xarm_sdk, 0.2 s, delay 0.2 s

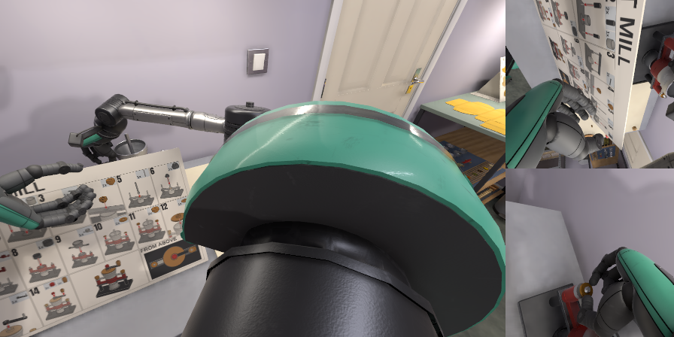R 599 -471 135, 3 -6 -100, 100 -3 3, 8, tips 18 31 107, 18 62 108, 6 45 63, -10 43 56, -22 41 51. L 419 -286 283, -27 -95 -17, 1 -18 98, 30, tips 15 -24 124, 21 -69 126, 4 -69 125, -12 -70 122, -28 -72 109. Base. Head -73 38. Camera 44 -83 565, 20 -76 -62, -96 -29 4
right.set_servo_cartesian([599.4, -470.9, 135.3, 178.5, 3.2, 88.4])
right.set_gripper_position(69)
right.move_thumb(17.6, 30.6, 106.9)
right.move_index(17.9, 61.6, 107.7)
right.move_middle(6.5, 45.3, 62.8)
right.move_ring(-10.0, 43.0, 55.8)
right.move_little(-21.9, 41.3, 51.1)
left.set_servo_cartesian([419.3, -286.2, 283.3, 99.9, 3.5, -15.5])
left.set_gripper_position(263)
left.move_thumb(15.3, -24.3, 124.3)
left.move_index(20.9, -69.2, 125.6)
left.move_middle(4.1, -68.9, 125.4)
left.move_ring(-12.4, -69.8, 121.7)
left.move_little(-27.5, -72.0, 109.1)
base.move(0.0, 0.0, 0.0)
head.move(-73.3, 37.8)

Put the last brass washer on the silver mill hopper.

right.set_servo_cartesian([599.6, -471.1, 134.6, 178.4, 3.2, 88.4])
right.set_gripper_position(36)
right.move_thumb(18.1, 32.1, 106.3)
right.move_index(18.4, 59.6, 107.2)
right.move_middle(6.5, 44.5, 62.4)
right.move_ring(-10.1, 43.3, 55.6)
right.move_little(-21.3, 40.4, 51.8)
left.set_gripper_position(264)
left.move_thumb(15.2, -24.4, 124.0)
left.move_index(20.9, -68.4, 125.1)
left.move_little(-27.5, -71.9, 109.1)
